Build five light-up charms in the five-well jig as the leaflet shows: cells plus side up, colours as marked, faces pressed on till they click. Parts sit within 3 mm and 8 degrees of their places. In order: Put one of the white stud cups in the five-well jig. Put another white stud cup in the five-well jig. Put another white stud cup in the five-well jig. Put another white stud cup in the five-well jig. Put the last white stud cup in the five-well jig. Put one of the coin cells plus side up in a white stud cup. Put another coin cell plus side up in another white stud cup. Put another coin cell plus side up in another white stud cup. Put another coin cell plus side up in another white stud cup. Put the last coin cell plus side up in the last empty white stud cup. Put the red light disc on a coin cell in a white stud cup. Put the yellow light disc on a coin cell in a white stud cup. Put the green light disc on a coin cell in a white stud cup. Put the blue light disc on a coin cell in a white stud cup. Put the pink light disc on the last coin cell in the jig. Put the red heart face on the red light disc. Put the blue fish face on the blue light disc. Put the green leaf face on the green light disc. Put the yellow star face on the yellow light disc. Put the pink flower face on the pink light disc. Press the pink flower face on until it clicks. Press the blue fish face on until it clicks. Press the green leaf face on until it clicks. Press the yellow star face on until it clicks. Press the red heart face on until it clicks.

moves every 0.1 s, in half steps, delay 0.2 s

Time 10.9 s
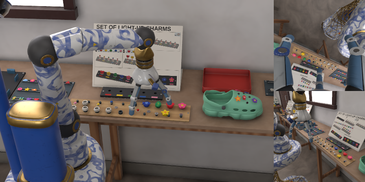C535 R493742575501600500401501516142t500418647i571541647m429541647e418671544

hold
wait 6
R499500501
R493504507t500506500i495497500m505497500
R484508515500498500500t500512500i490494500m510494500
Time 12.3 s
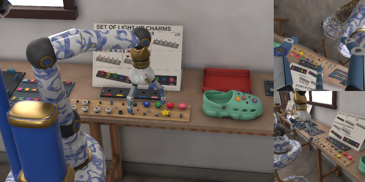C535 R489744579501600500401501514123t500430647i560535647m440535647e417671543

R436530558500492500500t500506500i490494500m510494500
R430536566501490501500t500507500i490494500m510494500
R428538569500490503500t500508500i490494500m510494500
R425538570500490503500t500508500i490494498m510494498
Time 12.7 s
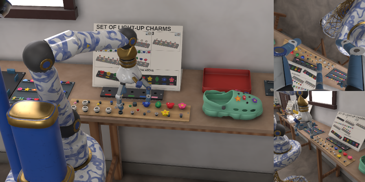C535 R477750590501600500400501509100t500438647i548528647m452528647e415672539

R425540570501490501500t500508500i490494494m510494494
R425540570501490501500t500508500i490494490m510494490
R426542571501488501500t500508500i489494488m511494488
R428542569503488503500t500511495i490494492m510494492
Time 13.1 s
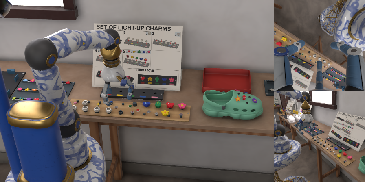C535 R461759605501600499400501501073t500448647i535520643m465520643e416671541

R428542569503488503500t500512491i490495496m510495496
R428544569501486501500t500512488i498499498m502499498
R428546569501486501500t500512490i496498499m504498499
R429548568503486503500t500509495
